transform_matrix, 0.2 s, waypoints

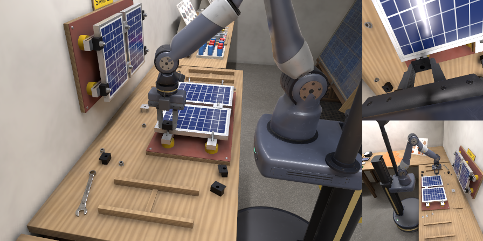R 466 96 101, 1 0 -100, -100 -1 -1, 35. Base. Camera 258 873 604, 17 -84 -52, -98 -21 1
matrix: 0.014 -1.000 0.008 0.466 -1.000 -0.014 0.001 0.096 -0.001 -0.008 -1.000 0.101; gripper: 0.035
base: 0.000 0.000 0.000

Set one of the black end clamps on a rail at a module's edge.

matrix: 0.014 -1.000 0.009 0.466 -1.000 -0.014 0.003 0.096 -0.003 -0.009 -1.000 0.082; gripper: 0.029
